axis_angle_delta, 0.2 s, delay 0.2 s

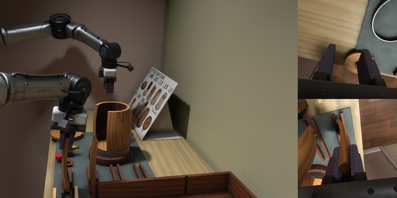R 425 -389 170, -14 0 -99, -99 -2 14, 13. L 604 121 210, 0 14 -99, 0 -99 -14, 40. Base. Camera 446 -1243 548, 24 93 -27, 97 -23 6

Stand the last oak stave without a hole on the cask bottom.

right position: 2.4 3.9 5.9; rotation: 0.00 -0.03 1.00 11.6; gripper: 0.0
left position: 0.0 0.0 0.0; rotation: -0.92 -0.24 -0.31 0.1
base: 0.0 0.0 0.0
